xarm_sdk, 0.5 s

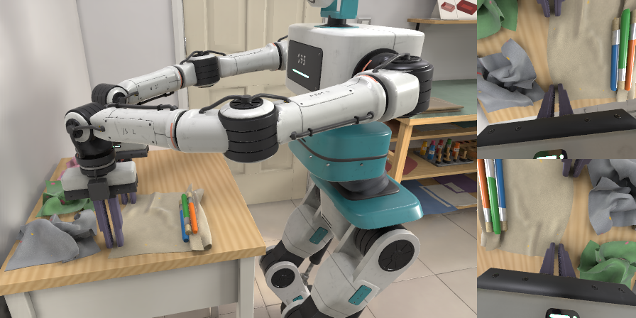R 579 -16 814, -4 0 -100, 100 -8 -4, 10. L 596 153 814, -4 0 -100, -100 1 4, 10. Base. Camera 470 790 1270, -19 -89 -41, -98 21 0
right.set_servo_cartesian([578.7, -16.3, 813.6, -177.9, -0.1, 85.6])
right.set_gripper_position(63)
left.set_servo_cartesian([596.3, 153.4, 813.7, 177.9, 0.0, -90.5])
left.set_gripper_position(64)
base.move(0.0, 0.0, 0.0)

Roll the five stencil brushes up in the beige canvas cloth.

right.set_servo_cartesian([571.6, -16.7, 811.6, -177.4, 0.3, 85.6])
right.set_gripper_position(0)
left.set_servo_cartesian([589.4, 154.3, 810.6, 177.6, 0.2, -90.5])
left.set_gripper_position(0)
base.move(-0.1, 0.0, 0.0)
